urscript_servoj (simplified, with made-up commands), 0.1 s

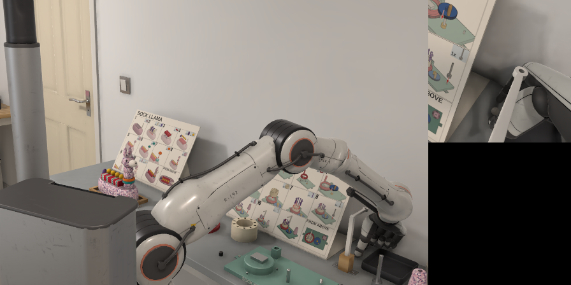R joints 40 55 68 39 45 -65, 738 -367 848, 8 32 -94, 96 -27 -1, 18, tips 21 39 176, 22 94 178, 9 62 105, -14 57 94, -31 56 84. Torso joints 520. Base. Camera -608 -402 1552, 89 36 -29, 39 -92 3
servoj([0.6920, 0.9613, 1.1886, 0.6847, 0.7838, -1.1363])
rq_move(222)
set_thumb([0.021, 0.039, 0.176])
set_index([0.022, 0.094, 0.178])
set_middle([0.009, 0.062, 0.105])
set_ring([-0.014, 0.057, 0.094])
set_little([-0.031, 0.056, 0.084])
set_torso([0.520])
set_base([0.000, 0.000, 0.0000])

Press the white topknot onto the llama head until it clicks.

servoj([0.6932, 0.9662, 1.1867, 0.6903, 0.7829, -1.1412])
rq_move(230)
set_thumb([0.021, 0.044, 0.176])
set_index([0.022, 0.088, 0.178])
set_ring([-0.014, 0.057, 0.093])
set_little([-0.030, 0.056, 0.084])
set_base([0.000, 0.000, 0.0001])
